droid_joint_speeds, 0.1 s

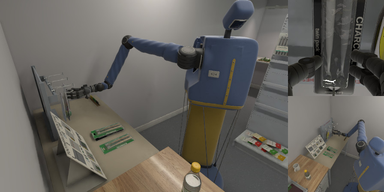R joints 67 116 -133 90 63 -13 9, 286 -1122 1042, 80 -60 2, 60 80 1, 51, tips 0 -37 176, 15 36 178, -15 36 178. Torso joints 749. Base. Camera 1246 -245 1582, -87 -23 -43, -26 96 2

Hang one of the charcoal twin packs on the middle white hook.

[0.07, -0.12, 0.04, -0.16, -0.09, -0.06, 0.08, 0.76, 0.000, 0.000, 0.000, 0.000, 0.000, 0.000, 0.000, 0.000, 0.000, -0.001, 0.000, 0.000, 0.00]
